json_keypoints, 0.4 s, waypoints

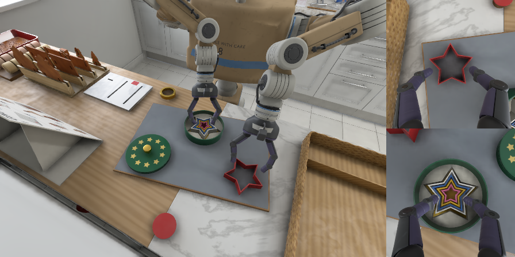R 416 -18 902, 46 16 -87, 30 -95 -2, 49, tips 0 -33 146, 0 33 146. L 562 162 935, 48 -2 -88, -3 -100 0, 74, tips 0 46 146, 0 -45 147. Base. Camera 877 85 1427, -61 -19 -77, -31 95 1
{"right": {"points": [360.9, -37.1, 1006.7, 405.4, 15.1, 902.3, 426.3, -51.1, 901.2], "thumb": [0.0, -32.7, 146.1], "index": [0.0, 33.3, 146.4]}, "left": {"points": [504.4, 163.7, 1040.4, 560.3, 114.8, 935.1, 563.2, 208.4, 934.9], "thumb": [0.0, 45.5, 146.0], "index": [0.0, -44.7, 146.5]}, "base": [0.0, 0.0, 0.000]}

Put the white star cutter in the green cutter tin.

{"right": {"points": [360.1, -36.8, 1005.4, 406.8, 8.3, 900.9, 423.2, -43.7, 900.0], "thumb": [0.0, -22.0, 143.6], "index": [0.0, 17.4, 143.0]}, "left": {"points": [504.6, 163.3, 1035.3, 560.4, 114.2, 930.0, 563.4, 208.4, 929.8], "thumb": [0.0, 46.2, 146.1], "index": [0.0, -45.0, 146.5]}, "base": [0.0, -0.1, 0.000]}
